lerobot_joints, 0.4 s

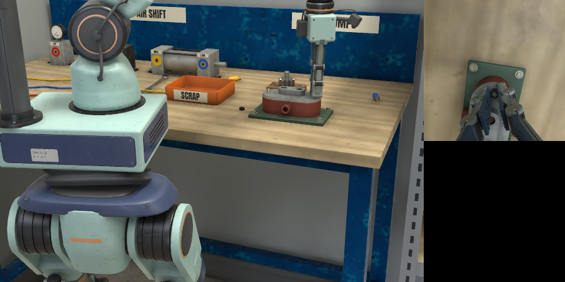R joints 79 43 40 93 -32 56 -127, 366 -414 78, 0 0 -100, -99 -15 0, 12. Torso joints 358. Camera -1048 -367 487, 92 14 -36, 14 -99 -2
{"j1.pos": 79.0, "j2.pos": 42.9, "j3.pos": 40.4, "j4.pos": 92.9, "j5.pos": -31.8, "j6.pos": 56.2, "j7.pos": -126.5, "grip.pos": 9, "t1.pos": 357.6}

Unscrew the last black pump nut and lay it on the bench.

{"j1.pos": 79.0, "j2.pos": 42.5, "j3.pos": 40.2, "j4.pos": 93.3, "j5.pos": -31.1, "j6.pos": 55.7, "j7.pos": -124.9, "grip.pos": 20, "t1.pos": 357.6}
